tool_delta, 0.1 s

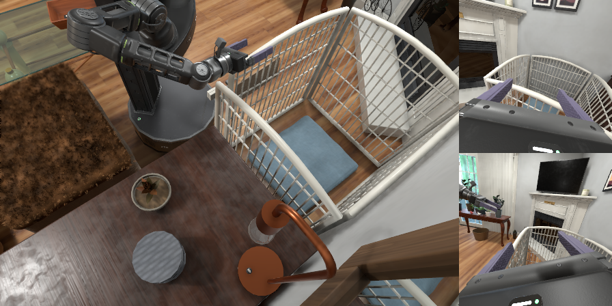R 136 705 767, 74 12 66, 65 -37 -66, 110. L 254 709 1256, 79 33 -51, -56 6 -83, 110. Camera 928, 5 90 44, 100 -6 0

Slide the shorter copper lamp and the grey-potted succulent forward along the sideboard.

R500500500 L500500500
